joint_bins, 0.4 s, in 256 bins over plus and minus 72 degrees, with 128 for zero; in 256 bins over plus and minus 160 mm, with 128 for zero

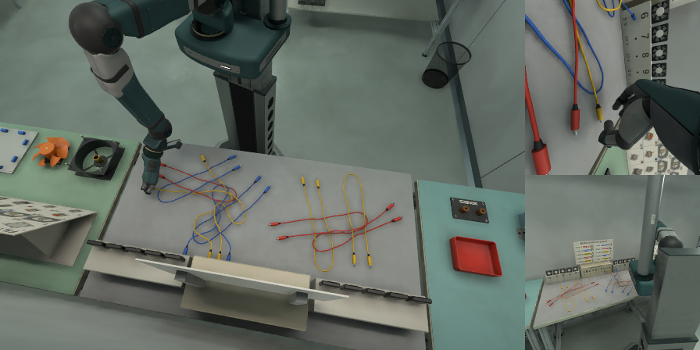R joints 5 70 118 -55 -51, 529 -59 34, 29 -50 -82, 83 55 -4, 14, tips 17 26 107, 17 68 108, 6 43 74. Torso joints 867. Base. Camera 683 533 943, -38 -22 -90, -48 88 -1

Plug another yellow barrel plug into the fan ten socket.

129 128 128 128 128 39 128 128 128 128 128 128 128 128 128 128 128 128 128
